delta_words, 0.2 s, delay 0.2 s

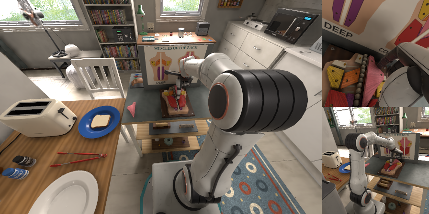R 139 537 634, -3 100 -6, 20 7 98, 84, tips 21 -5 176, 21 138 178, 9 63 92, -15 60 82, -31 59 74. Base. Camera 1392, 0 75 66, 100 0 0

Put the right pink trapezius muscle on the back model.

R left 2 up 10 near 1 tipaway 0 open 5t500496500i500503500m500500500r500500500l501500500
